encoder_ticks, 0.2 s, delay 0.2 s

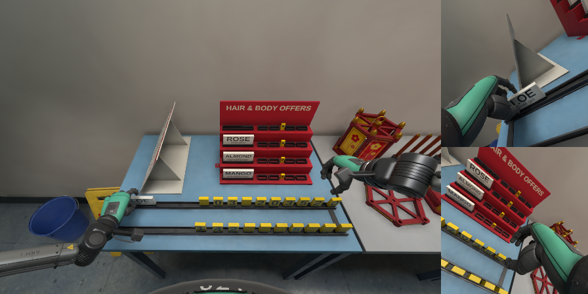R joints 45 94 -72 130 39 -42 61, 378 -329 206, 1 0 -100, 100 0 1, 35, tips 15 22 124, 23 72 125, 6 72 125, -10 40 66, -21 39 60. L joints 40 71 -102 109 -44 -54 128, 389 315 57, 44 4 -90, -90 -6 -44, 5, tips 14 -39 124, 21 -82 126, 6 -36 72, -10 -40 66, -22 -39 60. Torso joints 428. Base. Head 0 46. Camera 82 0 668, 69 0 -72, 0 -100 0
2560,3116,1225,3526,2488,1566,2739,35,15,22,124,23,72,125,6,72,125,-10,40,66,-21,39,60,2505,2859,890,3285,1550,1437,3504,5,14,-39,124,21,-82,126,6,-36,72,-10,-40,66,-22,-39,60,428,0,0,2048,2048,2569

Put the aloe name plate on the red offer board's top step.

2560,3116,1225,3526,2487,1566,2739,35,15,22,124,23,72,125,7,72,125,-10,40,66,-21,39,60,2517,2843,860,3263,1537,1428,3528,5,14,-39,124,21,-81,126,6,-35,72,-10,-41,65,-21,-39,60,428,0,0,2048,2048,2569
